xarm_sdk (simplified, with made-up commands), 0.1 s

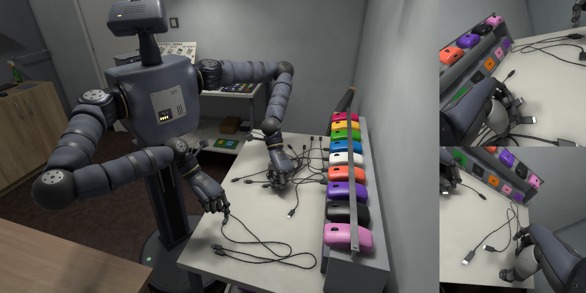R 433 -70 82, 0 0 -100, 97 25 0, 50, tips 15 2 124, 15 91 125, 6 43 74, -10 40 66, -21 39 59. L 445 200 21, -2 -21 -98, -97 24 -3, 3, tips 18 -33 107, 18 -58 109, 6 -44 63, -10 -41 56, -22 -42 51. Base. Camera 947 -409 672, -69 51 -51, 63 77 -8
right.set_servo_cartesian([432.5, -69.9, 82.0, 179.8, -0.1, 104.3])
right.set_gripper_position(441)
right.move_thumb(15.2, 2.3, 124.4)
right.move_index(15.4, 90.8, 125.1)
right.move_middle(6.0, 43.4, 74.4)
right.move_ring(-10.1, 40.3, 66.2)
right.move_little(-21.0, 38.8, 59.3)
left.set_servo_cartesian([445.3, 200.4, 21.0, -178.0, -12.0, -104.6])
left.set_gripper_position(29)
left.move_thumb(18.3, -33.2, 106.6)
left.move_index(18.1, -58.4, 109.3)
left.move_middle(6.2, -44.5, 62.8)
left.move_ring(-10.3, -41.3, 56.5)
left.move_little(-21.7, -41.5, 51.4)
base.move(0.0, 0.0, 0.0)

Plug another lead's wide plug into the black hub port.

right.set_servo_cartesian([433.0, -70.2, 81.4, 179.8, -0.1, 104.3])
right.set_gripper_position(442)
right.move_thumb(15.0, 2.6, 124.5)
right.move_index(15.5, 90.4, 125.1)
right.move_middle(6.0, 43.4, 74.5)
right.move_ring(-10.2, 40.4, 66.8)
right.move_little(-20.7, 38.8, 59.4)
left.set_servo_cartesian([458.8, 175.2, 24.5, -178.0, -12.1, -89.9])
left.set_gripper_position(0)
left.move_thumb(18.8, -43.2, 101.1)
left.move_index(20.6, -46.9, 101.7)
left.move_middle(6.2, -44.6, 62.6)
left.move_ring(-10.2, -42.2, 55.5)
left.move_little(-21.5, -42.1, 50.7)
base.move(-0.1, 0.0, 0.0)
